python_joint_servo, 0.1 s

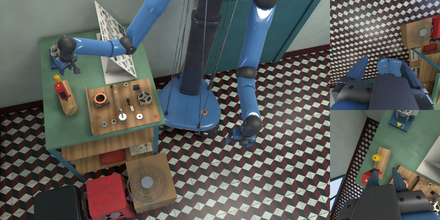R joints 50 33 94 -16 -112 62, 394 -676 259, -5 -33 -94, -87 48 -12, 41. L joints 2 28 81 0 -109 -2, 595 231 141, 0 0 -100, 0 -100 0, 94. Torso joints 754. Base. Camera 1103 -108 1356, -46 -3 -89, -15 99 4
right.servo_j([0.873, 0.570, 1.632, -0.274, -1.957, 1.085])
right.gripper.move(0.041)
left.servo_j([0.030, 0.488, 1.421, -0.001, -1.909, -0.030])
left.gripper.move(0.094)
torso.move(0.754)
base.move(0.000, 0.000, 0.000)

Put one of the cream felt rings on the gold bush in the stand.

right.servo_j([0.812, 0.450, 1.744, -0.287, -1.957, 1.244])
left.servo_j([0.030, 0.488, 1.422, 0.000, -1.910, -0.030])
